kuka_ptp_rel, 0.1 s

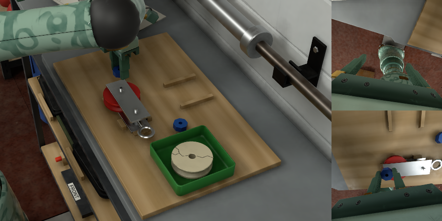R joints 117 39 -120 114 -108 78 -135, 458 -170 93, 3 2 -100, 6 -100 -2, 31. L joints 120 43 -94 140 139 -103 127, 316 146 201, 0 0 -100, 0 -100 0, 110. Torso joints 285. Camera 14 -1127 909, 38 64 -67, 86 -50 2

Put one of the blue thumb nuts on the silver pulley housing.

R: PTP_REL {A1 0.32, A2 0.88, A3 -0.70, A4 -0.31, A5 0.60, A6 -0.18, A7 -5.30}
R: GRIP(20.9)
L: PTP_REL {A1 0.01, A2 -0.05, A3 0.00, A4 -0.02, A5 0.01, A6 0.01, A7 0.03}
